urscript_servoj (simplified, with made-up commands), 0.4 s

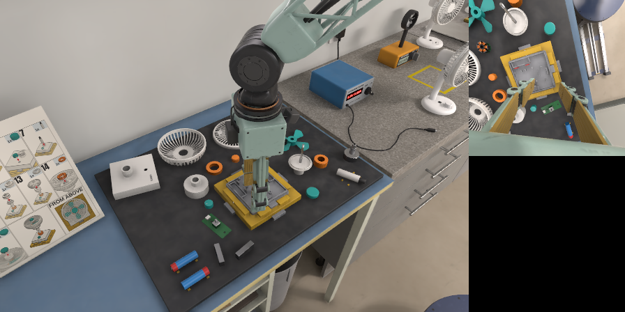R joints 51 39 97 -1 44 -27, 530 -633 88, 0 -1 -100, 41 91 -1, 69. Torso joints 53. Camera 850 -235 689, -40 -60 -69, -82 57 -2
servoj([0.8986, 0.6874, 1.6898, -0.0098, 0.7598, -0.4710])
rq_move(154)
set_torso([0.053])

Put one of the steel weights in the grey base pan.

servoj([0.8238, 0.6816, 1.6966, -0.0017, 0.7609, 0.1084])
rq_move(177)
